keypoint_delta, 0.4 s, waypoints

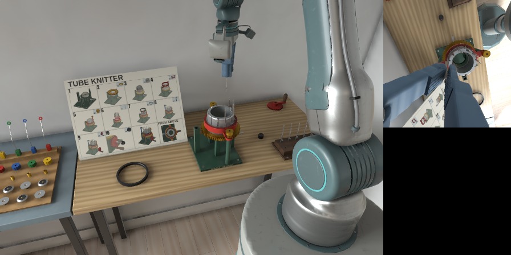R 111 427 883, 4 100 -2, -33 -1 -94, 4. Base. Camera 727, -2 60 80, 100 3 0

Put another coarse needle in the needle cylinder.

R492523501496501496501501503
